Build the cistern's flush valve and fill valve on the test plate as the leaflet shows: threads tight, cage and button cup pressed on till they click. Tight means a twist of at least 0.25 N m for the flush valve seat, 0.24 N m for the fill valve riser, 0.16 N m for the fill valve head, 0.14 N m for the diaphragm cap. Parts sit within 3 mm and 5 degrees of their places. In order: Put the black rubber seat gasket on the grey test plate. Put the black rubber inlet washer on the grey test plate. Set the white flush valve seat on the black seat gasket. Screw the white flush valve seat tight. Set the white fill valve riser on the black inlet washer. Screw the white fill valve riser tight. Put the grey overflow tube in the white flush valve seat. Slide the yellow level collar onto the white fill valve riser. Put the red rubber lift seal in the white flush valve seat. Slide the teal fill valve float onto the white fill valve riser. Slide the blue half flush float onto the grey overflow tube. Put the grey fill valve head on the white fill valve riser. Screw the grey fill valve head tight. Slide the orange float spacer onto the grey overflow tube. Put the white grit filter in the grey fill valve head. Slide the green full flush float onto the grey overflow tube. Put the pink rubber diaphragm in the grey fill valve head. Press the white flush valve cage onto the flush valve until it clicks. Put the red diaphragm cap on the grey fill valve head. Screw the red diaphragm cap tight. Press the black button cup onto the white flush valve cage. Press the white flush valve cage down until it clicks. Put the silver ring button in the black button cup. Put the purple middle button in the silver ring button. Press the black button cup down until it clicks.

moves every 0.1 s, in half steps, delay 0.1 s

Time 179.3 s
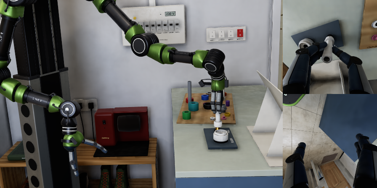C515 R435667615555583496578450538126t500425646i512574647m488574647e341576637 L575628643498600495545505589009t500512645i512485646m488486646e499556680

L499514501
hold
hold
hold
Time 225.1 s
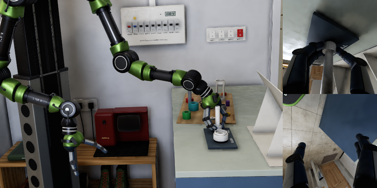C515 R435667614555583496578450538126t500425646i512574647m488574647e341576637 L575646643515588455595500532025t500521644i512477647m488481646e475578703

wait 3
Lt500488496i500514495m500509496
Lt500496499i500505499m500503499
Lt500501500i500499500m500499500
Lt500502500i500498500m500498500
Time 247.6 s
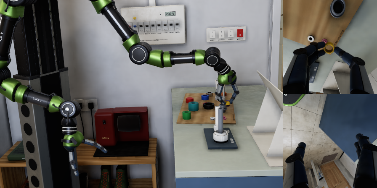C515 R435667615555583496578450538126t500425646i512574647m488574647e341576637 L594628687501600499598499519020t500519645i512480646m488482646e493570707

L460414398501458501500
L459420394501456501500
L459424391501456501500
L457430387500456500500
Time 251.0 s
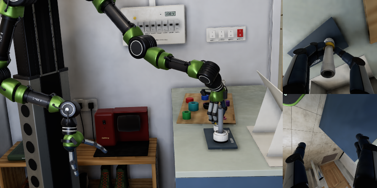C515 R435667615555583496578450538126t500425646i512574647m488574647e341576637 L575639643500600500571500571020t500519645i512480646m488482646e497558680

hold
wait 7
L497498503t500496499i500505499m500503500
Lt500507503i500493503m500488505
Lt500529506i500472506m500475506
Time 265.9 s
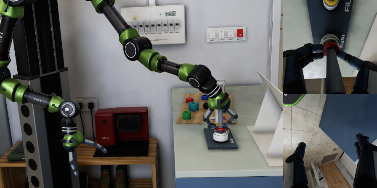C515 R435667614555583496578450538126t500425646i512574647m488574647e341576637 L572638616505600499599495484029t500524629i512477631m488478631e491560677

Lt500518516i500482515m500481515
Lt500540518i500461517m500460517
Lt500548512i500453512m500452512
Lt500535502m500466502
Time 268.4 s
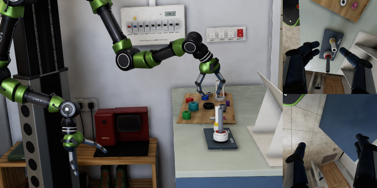C515 R435667615555583496578450538126t500425646i512574647m488574647e341576637 L568609656502600499599498513061t500540646i512461646m488461647e477576700

L482518646500468503500
L482520646500466503500
L482522646501466501500
L482524646501468501500
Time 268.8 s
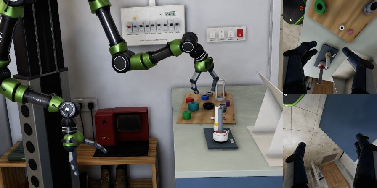C515 R435667615555583496578450538126t500425646i512574647m488574647e341576637 L565612682500600499595500533066t500542646i512459646m488459646e471580709

L484526644501468501500
L484530644501468501500
L484532644503470500500
L484540641503472500500
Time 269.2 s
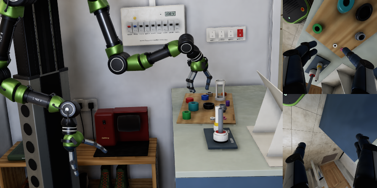C515 R435667615555583496578450538126t500425646i512574647m488574647e341576637 L563616702500600499588500547066t500542646i512459646m488459646e466582715

L484546636503474500500
L484556622500476500500
L486564602500480500500
L490566569500486500500
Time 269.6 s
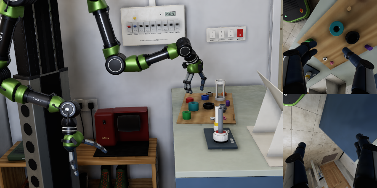C515 R435667615555583496578450538126t500425646i512574647m488574647e341576637 L561625724500600499580501560066t500542646i512459646m488459646e462583719

L493558538501490499500
L496540516
hold
hold
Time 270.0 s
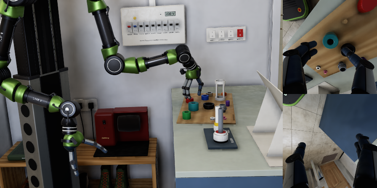C515 R435667615555583496578450538126t500425646i512574647m488574647e341576637 L560633729500600500578500563066t500542646i512459646m488459646e460583720

hold
hold
hold
L499510501
L499524504
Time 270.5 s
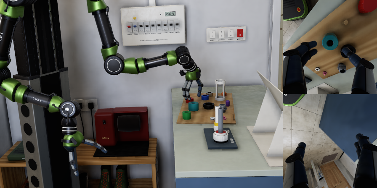C515 R435667615555583496578450538126t500425646i512574647m488574647e341576637 L560633729500600500578500563066t500542646i512459646m488459646e460583720

L499540504
L499550504
L499552501
L499546501
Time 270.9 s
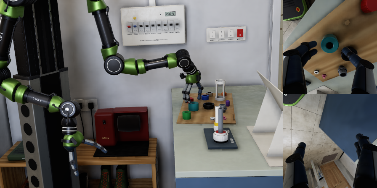C515 R435667615555583496578450538126t500425646i512574647m488574647e341576637 L560640730500600500578500563066t500542646i512459646m488459646e460583720

L497530500500500500500
hold
hold
hold
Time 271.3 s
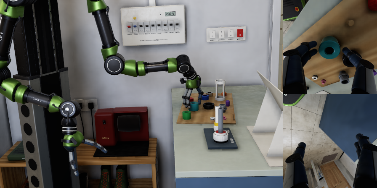C515 R435667615555583496578450538126t500425646i512574647m488574647e341576637 L560645730500600500578500563066t500542646i512459646m488459646e460583720

hold
Lt500496499i500504500m500504500
Li500505500m500505500
Lt500495500i500505500m500505500
Lt500495500i500505500m500505500
Lt500495500i500505500m500505500
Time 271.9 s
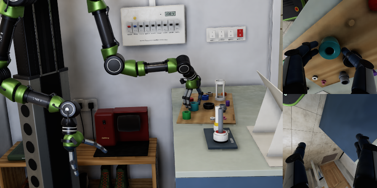C515 R435667615555583496578450538126t500425646i512574647m488574647e341576637 L560645730500600500578500563057t500538645i512463647m488463646e460583720

Lt500495500i500505500m500505500
Lt500495500i500505500m500505500
Lt500495500i500505500m500505500
Lt500499500i500501500m500501500
Lt500496499i500503499m500503499
Lt500491498i500506499m500506499
Lt500488497i500509498m500508498
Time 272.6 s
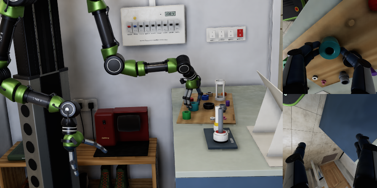C515 R435667615555583496578450538126t500425646i512574647m488574647e341576637 L560645730500600500578500563047t500533645i512468647m488469646e460583720

L499496501
L499484501i500510498m500509498
L499466499t500490498
L500446489
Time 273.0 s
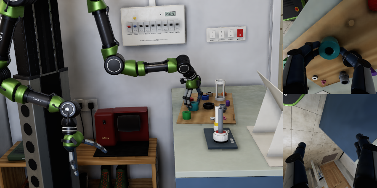C515 R435667615555583496578450538126t500425646i512574647m488574647e341576637 L560644730500600500578500563046t500532645i512468646m488469646e460583720

L504430473
L510420448500496500500
L517416421500492500500
L521418400500490500500
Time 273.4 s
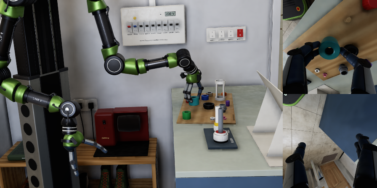C515 R435667615555583496578450538126t500425646i512574647m488574647e341576637 L562632723500600500577500564046t500532645i512468646m488469646e462583719

L524422385500488500500
L524428380500486500500
L525432375499486501500
L525436373499486501500
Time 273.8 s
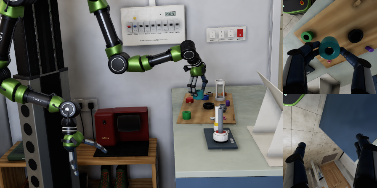C515 R435667615555583496578450538126t500425646i512574647m488574647e341576637 L565621707500600500573499569046t500532645i512468646m488469646e471581714

L525438373499484501500
L526442371500484500500
L525446370500484500500
L526450368500484500500
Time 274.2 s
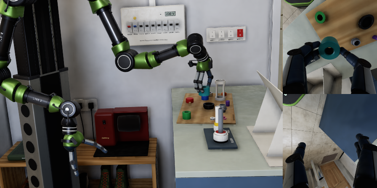C515 R435667615555583496578450538126t500425646i512574647m488574647e341576637 L570612687500600500567500575046t500532645i512468646m488469646e481576704

L526452368499484501500
L528456367500486500500
L526462366500486500500
L528470364500488500500
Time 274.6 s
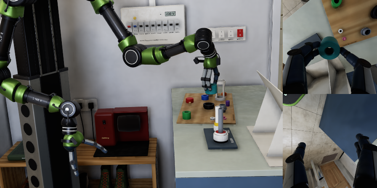C515 R435667615555583496578450538126t500425646i512574647m488574647e341576637 L575605664500600501559500580046t500532645i512468646m488469646e492567692

L525480367500488500500
L522500381
L517518401499494499500
L511534432
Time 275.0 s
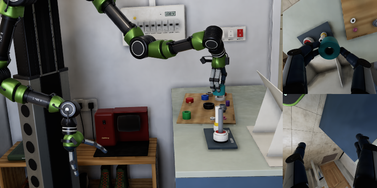C515 R435667614555583496578450538126t500425646i512574647m488574647e341576637 L579603646499600501555499583046t500532645i512468646m488469646e500555680

L507538462
L501530484
hold
hold
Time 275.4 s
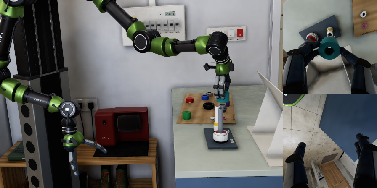C515 R435667614555583496578450538126t500425646i512574647m488574647e341576637 L580609639500600501554500584046t500532645i512468646m488469646e501551677

hold
hold
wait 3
L499498504
hold
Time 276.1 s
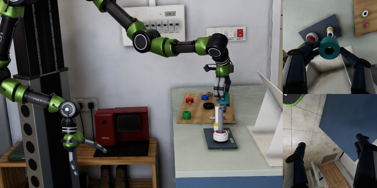C515 R435667615555583496578450538126t500425646i512574647m488574647e341576637 L580610639500600500555500584046t500532645i512468646m488469646e501551677

hold
hold
L489502509
L476508516
L468516521
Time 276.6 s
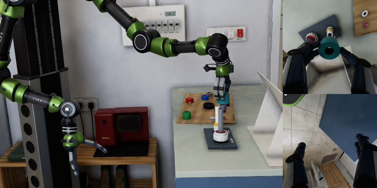C515 R435667614555583496578450538126t500425646i512574647m488574647e341576637 L579610640500600500555500584046t500532645i512468646m488469646e500553678

L466522523
L475526517
L484528510
L493532504
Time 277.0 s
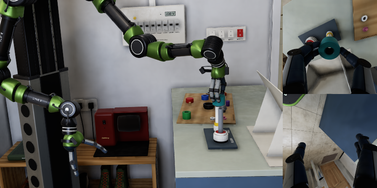C515 R435667615555583496578450538126t500425646i512574647m488574647e341576637 L575613643500600500555500584046t500532645i512468646m488469646e496558680

L497540503
L499554501
L497566503
L497568503
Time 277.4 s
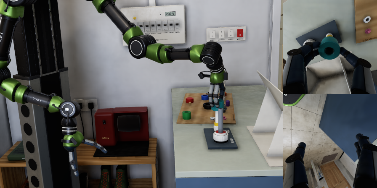C515 R435667614555583496578450538126t500425646i512574647m488574647e341576637 L575620643500600500555500584046t500532645i512468646m488469646e497558680

L497564503
L499550501
L499538501
L499522501
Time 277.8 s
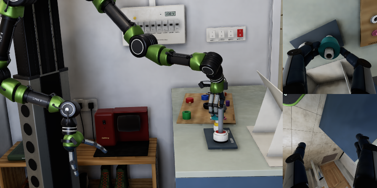C515 R435667615555583496578450538126t500425646i512574647m488574647e341576637 L575631643500600500555500584046t500532645i512468646m488469646e498556679

hold
hold
hold
hold
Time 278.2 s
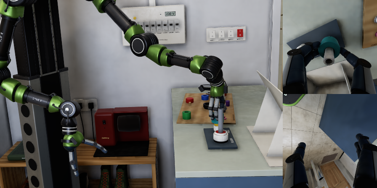C515 R435667615555583496578450538126t500425646i512574647m488574647e341576637 L575632643500600500555500584048t500533645i512467647m488468646e498556679

Lt500495499i500505499m500505499
Lt500499500i500501500m500501500
Lt500502500i500498500m500498500
L497498503t500503500i500497500m500497500
Lt500504500i500496500m500496500
Lt500508500i500492500m500492500
hold
Li500495500
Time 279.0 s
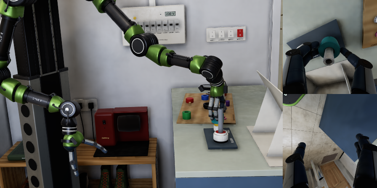C515 R435667615555583496578450538126t500425646i512574647m488574647e341576637 L575632643500600500555500584059t500538645i512462647m488463646e498556679

hold
hold
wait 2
L499490501
L499474501
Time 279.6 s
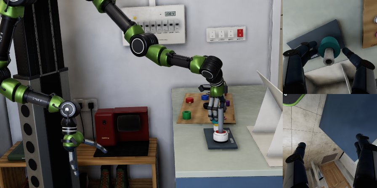C515 R435667615555583496578450538126t500425646i512574647m488574647e341576637 L575632643500600500555500584065t500542645i512459646m488459646e498556679

L499454501
L499432501
L497422511
L499424527
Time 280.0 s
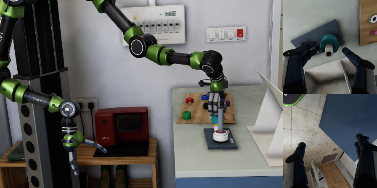C515 R435667615555583496578450538126t500425646i512574647m488574647e341576637 L575624643500600500555500584065t500542645i512459646m488459646e496558681

L500434557
L503448590499502501500
L505462617499506501500
L506474636500512500500
